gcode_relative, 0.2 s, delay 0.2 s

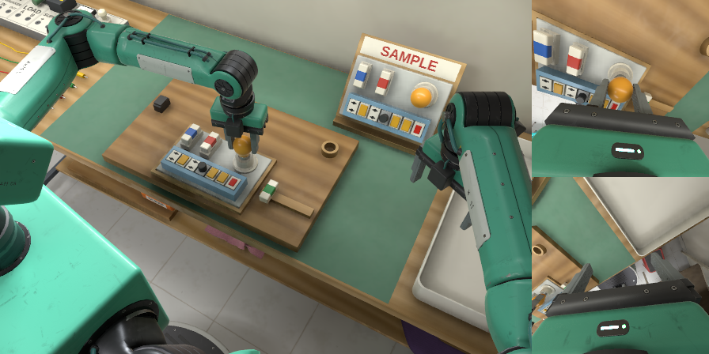R 604 -361 219, 0 1 -100, -28 -96 -1, 110. L 543 60 108, 0 0 -100, 40 -92 0, 43. Camera 68 -448 942, 43 40 -81, 64 -77 -4

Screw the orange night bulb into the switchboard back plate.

T1 G91 G1 X0.0 Y0.1 Z0.0
T2 G91 G1 X-0.5 Y0.0 Z-0.4 A0.0 B0.0 C-24.9 S41.0
